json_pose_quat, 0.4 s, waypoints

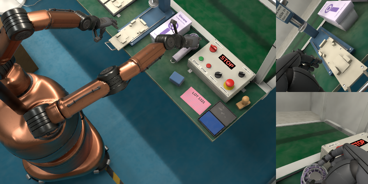R 815 -238 85, 56 36 -74, 56 -83 2, 21, tips 13 15 104, 13 61 105, 5 36 57, -8 34 50. L 518 45 109, 0 0 -100, -100 0 0, 81, tips 13 10 103, 18 -89 104, 3 -89 105, -11 -90 102. Camera 112 -803 1513, 21 34 -92, 77 -64 -6
{"right": {"position": [0.815, -0.238, 0.085], "rotation": [0.097, -0.892, -0.276, -0.345], "gripper": 0.021, "thumb": [0.013, 0.015, 0.104], "index": [0.013, 0.061, 0.105], "middle": [0.005, 0.036, 0.057], "ring": [-0.008, 0.034, 0.050]}, "left": {"position": [0.518, 0.045, 0.109], "rotation": [0.000, 0.707, -0.707, 0.000], "gripper": 0.081, "thumb": [0.013, 0.010, 0.103], "index": [0.018, -0.089, 0.104], "middle": [0.003, -0.089, 0.105], "ring": [-0.011, -0.090, 0.102]}}

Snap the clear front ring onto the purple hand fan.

{"right": {"position": [0.815, -0.239, 0.082], "gripper": 0.018, "thumb": [0.013, 0.018, 0.104], "index": [0.013, 0.059, 0.105], "ring": [-0.008, 0.035, 0.050]}}
